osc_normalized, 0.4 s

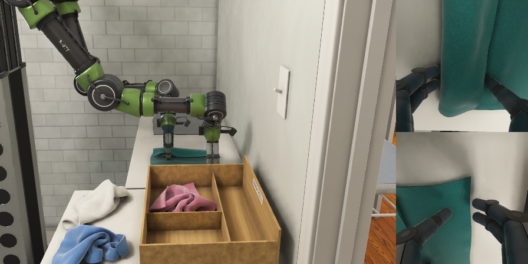R 637 -164 38, 0 1 -100, 0 -100 -1, 30, tips 0 -24 145, 12 23 147, -12 23 147. L 486 -23 21, 0 -3 -100, 0 -100 3, 66, tips 0 42 146, 12 -41 146, -12 -41 147. Base. Camera 494 -1484 602, 7 94 -32, 100 -7 1

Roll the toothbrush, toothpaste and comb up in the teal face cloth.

[0.000, 0.000, 0.000, 0.000, 0.000, 0.000, 0.52, 0.000, 0.000, 0.000, 0.000, 0.000, 0.000, 0.000, 0.000, 0.000, 0.000, -0.042, 0.191, 0.023, 0.000, -0.001, -0.06, 0.000, 0.000, 0.000, 0.000, 0.000, 0.000, 0.000, 0.000, 0.000, 0.000, 0.000, 0.000]
